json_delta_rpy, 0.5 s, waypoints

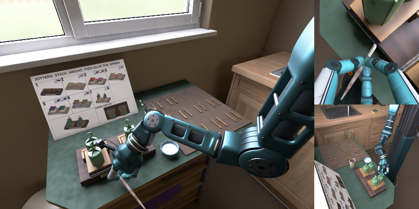R 208 362 41, 8 34 -94, 64 -74 -22, 1, tips 0 -14 151, 4 2 152, -6 4 152. Base. Camera -103 266 551, 80 -10 -59, -14 -99 -2

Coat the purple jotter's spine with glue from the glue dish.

{"arm": {"position": {"x": -27.5, "y": 72.1, "z": 0.3}, "rotation": {"roll": -0.2, "pitch": 0.0, "yaw": -0.1}, "grip": 0.07, "thumb": {"thumb_x": 0.0, "thumb_y": 16.5, "thumb_z": -9.3}, "index": {"index_x": -21.8, "index_y": -12.3, "index_z": -17.2}, "middle": {"middle_x": 22.1, "middle_y": -12.5, "middle_z": -16.7}}, "base": {"forward": 0.1, "left": 0.0, "turn_left": 0.0}}
